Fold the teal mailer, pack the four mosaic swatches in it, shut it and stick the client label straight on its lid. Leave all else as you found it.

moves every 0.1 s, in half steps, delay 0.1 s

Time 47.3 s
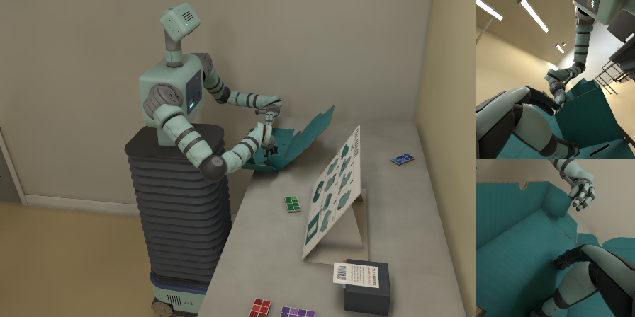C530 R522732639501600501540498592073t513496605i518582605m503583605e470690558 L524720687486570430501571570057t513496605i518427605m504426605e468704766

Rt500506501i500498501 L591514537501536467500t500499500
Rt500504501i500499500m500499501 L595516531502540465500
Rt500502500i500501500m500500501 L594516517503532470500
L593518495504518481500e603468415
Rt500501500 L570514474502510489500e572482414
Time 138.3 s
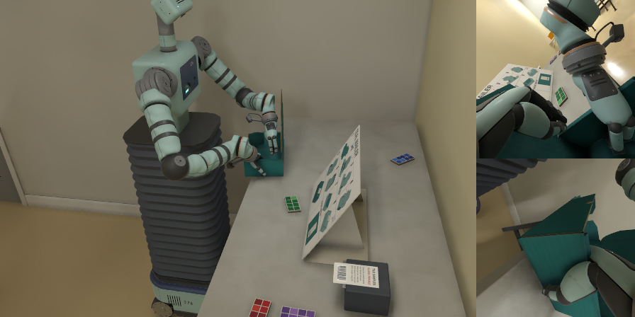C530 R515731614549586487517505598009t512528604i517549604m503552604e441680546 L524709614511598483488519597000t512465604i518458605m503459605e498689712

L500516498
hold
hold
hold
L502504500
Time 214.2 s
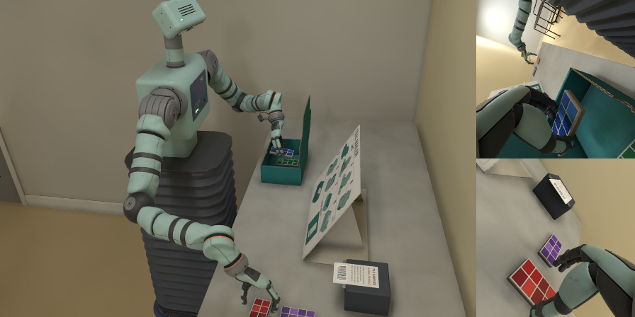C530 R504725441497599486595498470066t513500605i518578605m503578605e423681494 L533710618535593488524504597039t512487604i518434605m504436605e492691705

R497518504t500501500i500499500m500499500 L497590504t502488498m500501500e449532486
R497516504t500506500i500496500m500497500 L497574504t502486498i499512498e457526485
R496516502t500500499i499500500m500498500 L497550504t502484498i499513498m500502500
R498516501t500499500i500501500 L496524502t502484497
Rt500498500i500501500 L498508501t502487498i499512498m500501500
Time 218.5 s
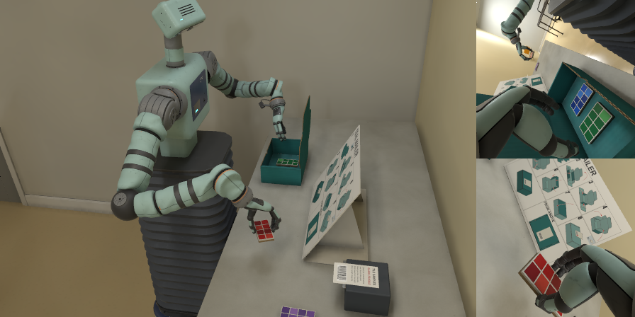C530 R511705497505599486598498520040t513512604i518565605m503565605e415677493 L536704644533594489517506598056t513495604i518426605m504426605e483680723

R523492627503460501500e550514498 L507494590501466520500t500502500i500498500m500498500
R524496626503460501500e562518504 L509494593501462520500
R523496627502460499500e571520509 L510494595501460521500t500502500i499498500m500498500
R523496627502460499500e578524514 L507496594500460522500
R524496624502460499500e586526523 L509496593501462521500t500502500i500498500m500498500
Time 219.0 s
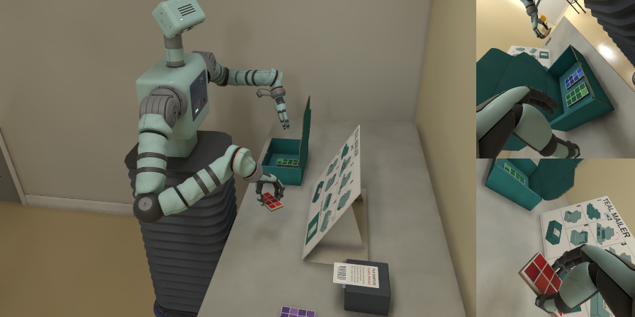C530 R517704531509599488584499554040t513512604i518565605m503565605e429681493 L538703669516599497481506598061t513497605i518424606m504424605e472669734

R524496624502460499500e591526532 L506496583501466520500i500499500
R524496626503462501500e593524542 L505496571501470517500
R524496626503464501500e595520550 L504496549502478513500
R522494625502464499500t500517497i499489498m501494499e592518558 L503496530501488506500
R522496625502466499500e589516566 L500496513501494502500
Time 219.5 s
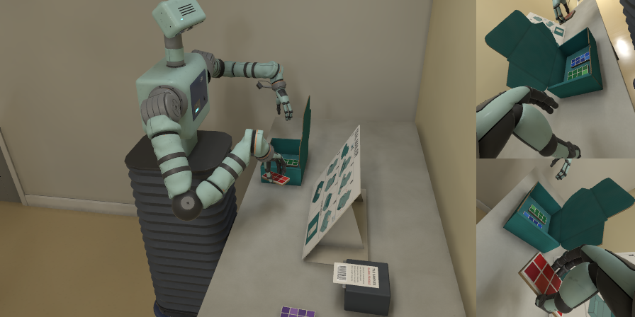C530 R524704566512599492560499580040t513512604i518565605m503565605e455688503 L540703689501600499455501589063t513499605i518423606m504423605e465660739

R522496625502468499500e586510574 L497496504
R522494625502470499500e581504581
R522494625502472499500e573498587
R524494624502476499500e566494593
R525496623502482499500e562486592
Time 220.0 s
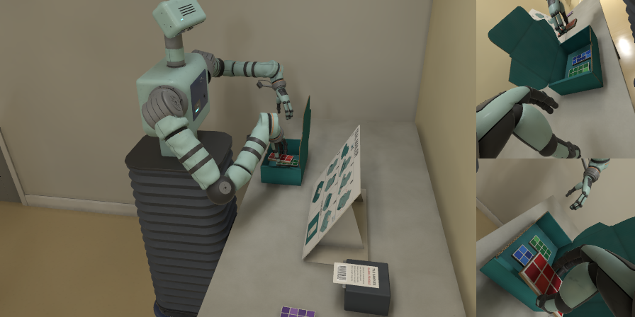C530 R531704601513599496535499594040t512512604i518565605m504565605e478690524 L540702690500600500454500589063t513499605i518423606m504422605e465660740

R527498622501486497500e571462575
R527502618503490496500e579436558
R527516602504494498500e559446558
R522526583502494499500
R509516547
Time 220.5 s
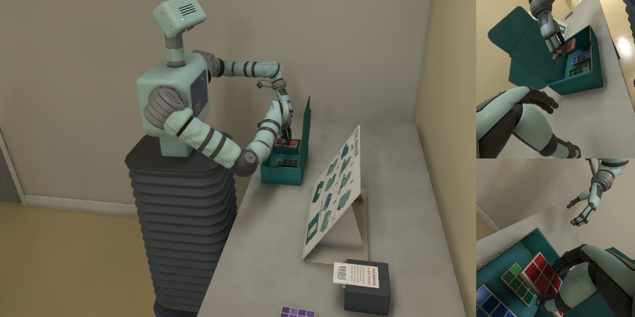C530 R539707632513599497525500597040t512512604i518565605m504565605e496679544 L540703690500600500454500589063t513499605i518423606m504422605e465660740

R501502515
hold
hold
hold
R497496499502500499500
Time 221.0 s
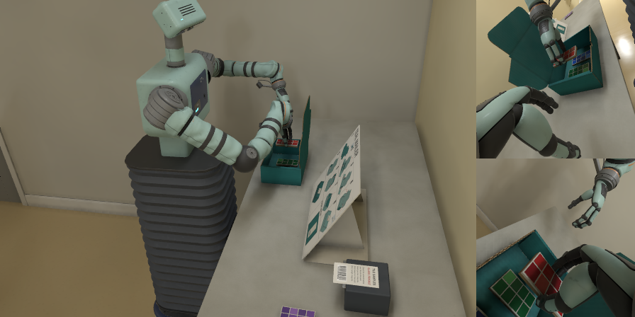C530 R540709636514599498524499597040t512512604i518565605m504565605e497678550 L540702690500600500454500589063t513499605i518423606m504422605e465660740

R497520499
R497562499
R496580497
R496570497
R496550497
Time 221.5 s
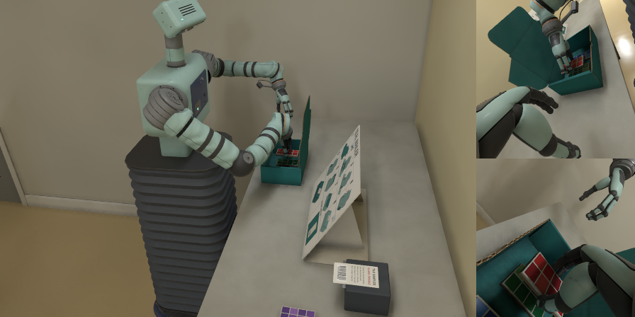C530 R540722636513599498524498597040t512512604i518565605m504565605e494682551 L540703690500600500454500589063t513499605i518423606m504422605e465660740

R496530497
R497514499
hold
Rt501509499i500494499m500497499
Rt501500500i500500501m500500501
R499498498t500499500i500501500m500501500
Rt500499500i500502500m500502500
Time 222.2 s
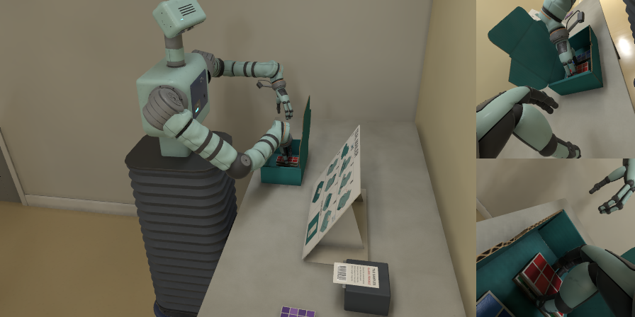C530 R540729636514599498524498597042t513511604i518566606m504566606e491685552 L540703690500600500454500589063t513499605i518423606m504422605e465660740

Rt500498500i500502500m500502500
Rt500498500i500503500m500503500
Rt500494500i500507500m500507500
Rt500495500
hold
hold
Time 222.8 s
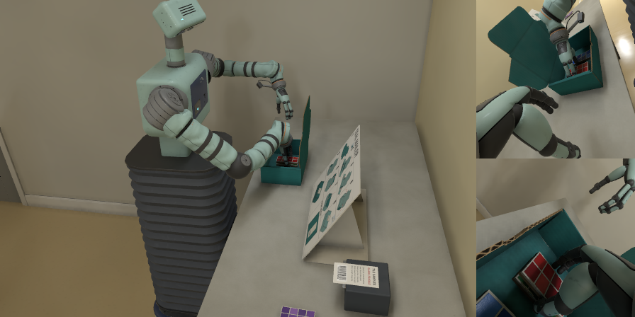C530 R540729636514599498524498597056t512505604i518573605m504574605e491685552 L540703690500600500454500589063t513499605i518423606m504422605e465660740

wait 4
R496498495
hold
hold
hold
R497448495
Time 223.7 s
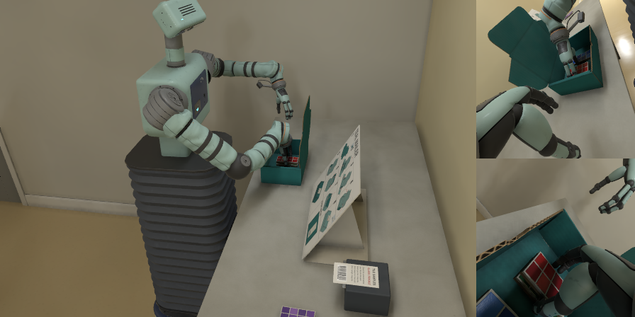C530 R539729635514599498524498597057t512505604i518574605m504574605e491685551 L540703690500600500454500589063t513499605i518423606m504422605e465660740

R494402487
R489402468500502500500
R484422443498504501500
R477446415498506501500
R471464397500508500500
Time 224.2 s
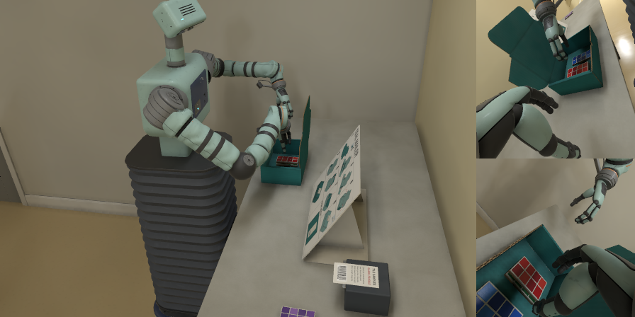C530 R537709626514599498526498597057t512504604i518574605m504574605e495680542 L540703690500600500454500589063t513499605i518423606m504422605e465660740

R467476385500510500500e461504404
R468482382499512503500t500499500i500501500m500501500e450502404
R469488380499516503500
R471492379498520501500t500498500i500502500m500502500
R471496379498524501500
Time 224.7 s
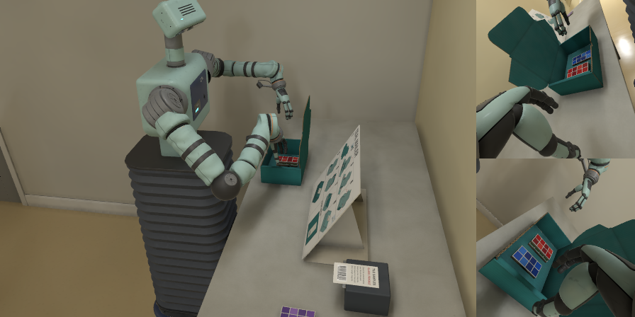C530 R529704594514599497538498593059t512504604i518575605m504575605e483680515 L540702690500600500454500589063t513499605i518423606m504422605e465660740

R471498379499526503500t500498500i500502500m500502500e417486418
R471498379501528502500
R473498378498528501500t500498500i500502500m500502500
R475498377498530501500
R476500376498532501500t500497500i500503500m500503500e402458447
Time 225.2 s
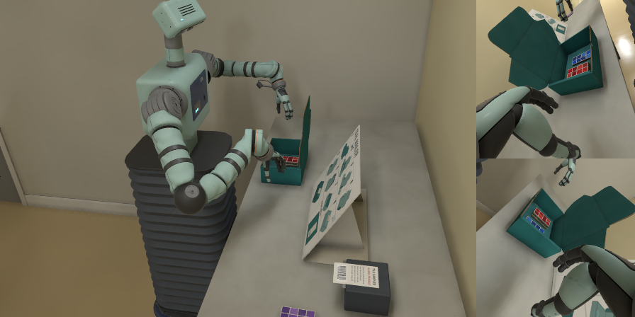C530 R522704561512599493560498580064t512501604i518578606m504578605e459675492 L540702690500600500454500589063t513499605i518423606m504422605e465660740

R479502377498532501500e405458459
R482504378498534501500t500497500i500502500m500502500
R484504377500536500500i500502500m500502500
R485504376499538498500t500497500i500503500m500503500
R486506378497538499500e438458490
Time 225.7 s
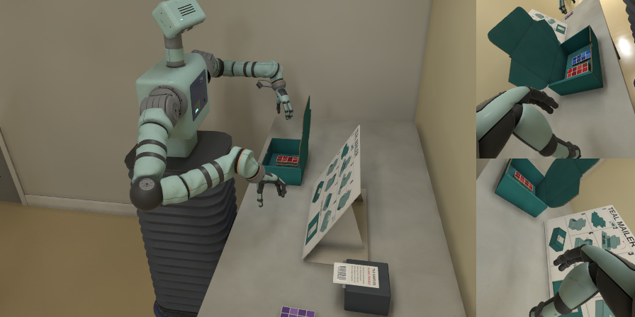C530 R517705527509599490583498556071t512497604i518581606m504581605e434661481 L540702690500600500454500589063t513499605i518423606m504422605e465660740

R486504378498538501500t501497500i500502500m500503500e446464494
R486504378498536501500e454468497
R488506377498536501500t500498500i500502500m500503500
R493508379497536499500
R503510381497536499500t500498500i500502500m500502500
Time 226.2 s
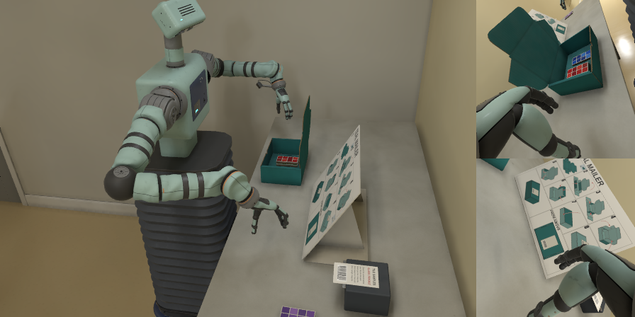C530 R514707493505599488597498525079t513493604i518585605m504585606e419651479 L540702690500600500454500589063t513499605i518423606m504422605e465660740

R517514381498534501500
R529516384498530501500t500498500i500502500m500502500
R537520387497530499500
R540522388497530499500t500498499i500503499m500502499
R540526393497526499500m500502500
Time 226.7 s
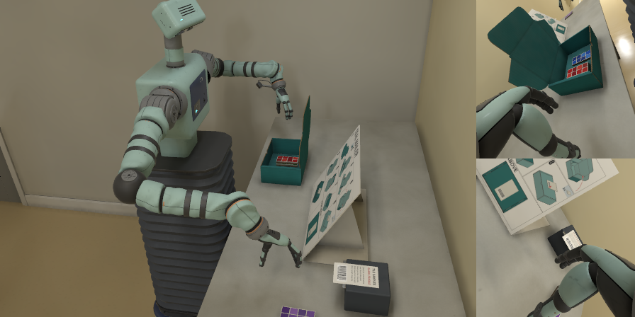C530 R520712461501599487600498495080t513491604i518587605m504588606e425654479 L540702690500600500454500589063t513499605i518423606m504422605e465660740

R539532400497524499500t500499500i499500500m500501500
R533546416497522499500t500499500i499500500m500501500
R524556438497518499500
R513536467
hold
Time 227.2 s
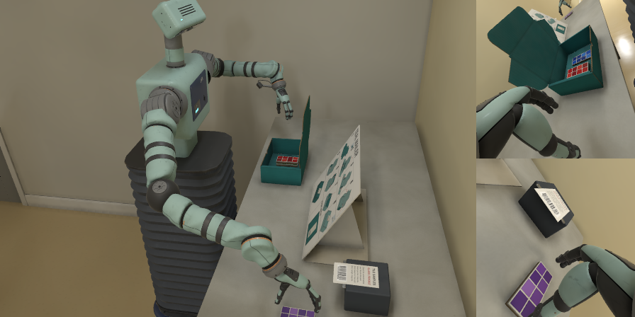C530 R529724438498599487597498476080t513489603i517589604m503589605e444664483 L540702689500600500454500589063t513499605i518423606m504422605e465660740

R499500503498500501500
hold
hold
hold
hold
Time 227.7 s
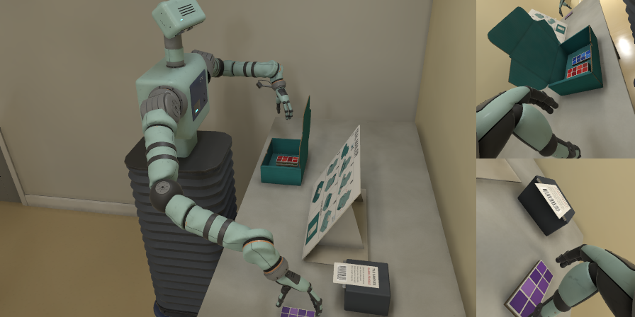C530 R529725438498599486597498475080t513489603i517589604m503589605e446665484 L540702690500600500454500589063t513499605i518423606m504422605e465660740

R501496502
R499496503
hold
hold
hold
Rt500499500i501501500
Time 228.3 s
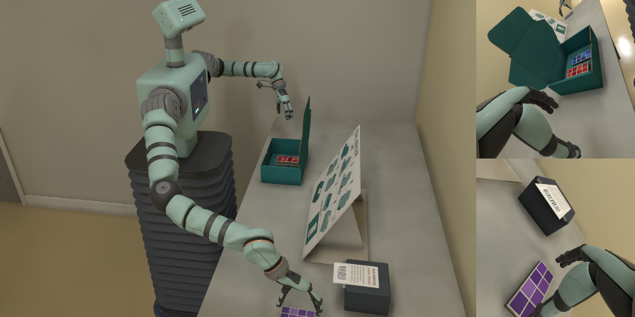C530 R529725438498599486597498475080t513489603i517589604m503589605e446665484 L540702690500600500454500589063t513499605i518423606m504422605e465660740

Rt500494498i501507497m500504498
Rt499488493i500511494m500511494
Rt500483489i500516489m500514491
Rt499486489i500515489m500514490
Rt499491492m500510492
Ri500506494m500507494
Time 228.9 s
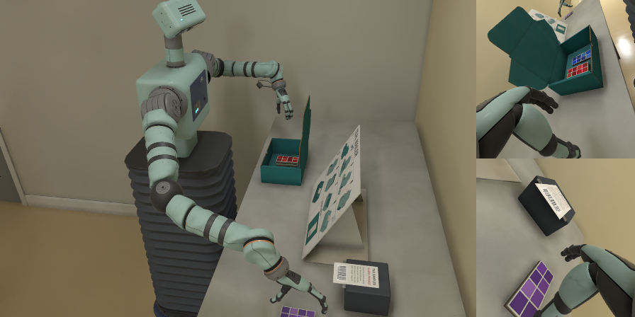C530 R529725438498599486597498475080t512472592i518606594m503605595e446665484 L540702690500600500454500589063t513499605i518423606m504422605e465660740

Rt500498498m500504497
Rt502499499
R498502501t501503503i500498502m500498502
R498512501t501503502m500499501
R498520501t500501501i500498501m500498501
